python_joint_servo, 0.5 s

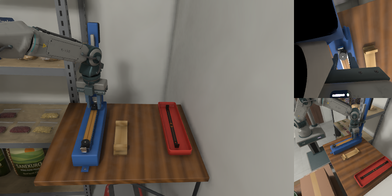R joints -28 43 24 75 -16 63 -26, 516 415 88, 0 5 -100, 98 -20 0, 32. Torso joints 469. Base. Camera 636 -307 575, 12 84 -53, 99 -10 7
arm.servo_j([-0.484, 0.749, 0.411, 1.311, -0.276, 1.102, -0.459])
arm.gripper.move(0.032)
torso.move(0.469)
base.move(0.000, 0.000, 0.000)

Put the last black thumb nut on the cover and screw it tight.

arm.servo_j([-0.371, 0.826, 0.629, 1.254, -0.425, 1.200, -1.351])
